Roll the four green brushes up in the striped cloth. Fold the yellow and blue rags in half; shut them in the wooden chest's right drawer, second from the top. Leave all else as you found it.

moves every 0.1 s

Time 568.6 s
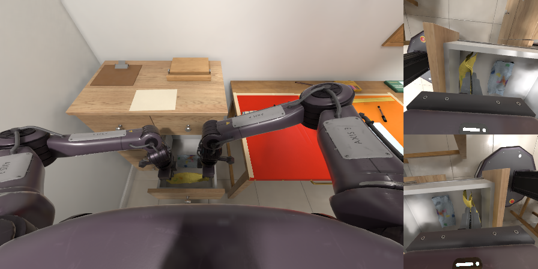C556 R501665305495600495501495400001e570562312 L459672304505600494499506600002e390576289 E500556

R501505496 L500505496499500500500
R501506494498500501500 L501506495498500500500
R500507493497500501500 L501508493498501500500
R500509492497500500500 L501510492498501500500
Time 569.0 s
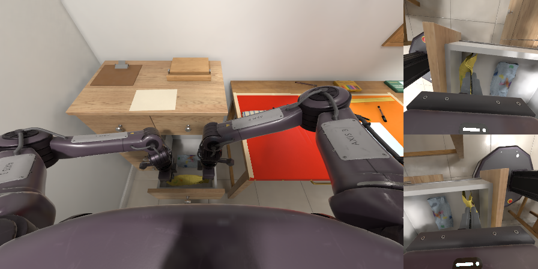C556 R501668303494599491501491400001e570564311 L459675302505600492499508600002e390577289 E500556

R500510492498500500500 L500510492497500500500
R500509492498500500500 L500509492497500500500
R500508493497500500500 L500508493498500500500
R500507494 L500507494498500500500
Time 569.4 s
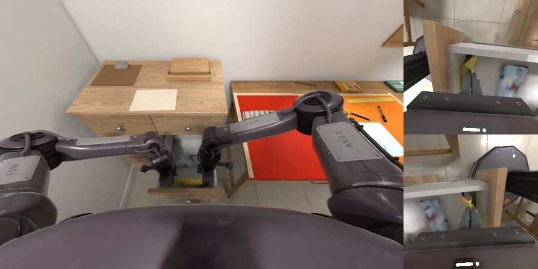C556 R501672300495599487501487401001e569567311 L459680299505599488499512599002e391580289 E500556

R501504496499500500500 L501505496
R501503497499500500500 L501503497499500500500
hold
R500500498 L500500499
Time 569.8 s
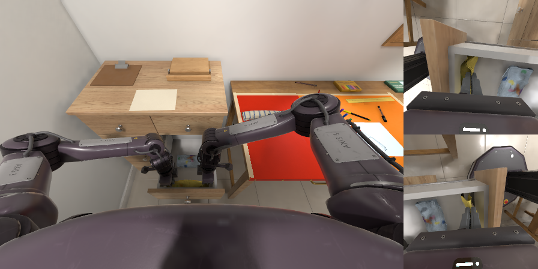C556 R501674299495599486501486401001e569568311 L459681298505599486499514599002e392581289 E500556

L500500499
hold
hold
hold
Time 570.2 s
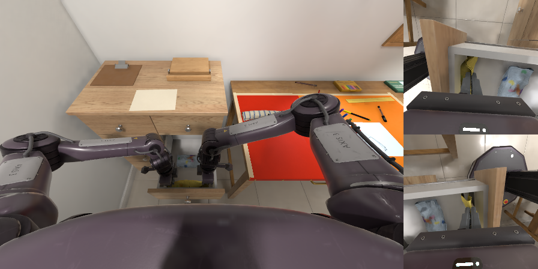C556 R501674299495599486501486401001e569568311 L459682298505599486499514599002e392581288 E500556

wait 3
R501501499 L501501499
R501503500 L501503499
R501505501 L501504500
R501505501 L500505501
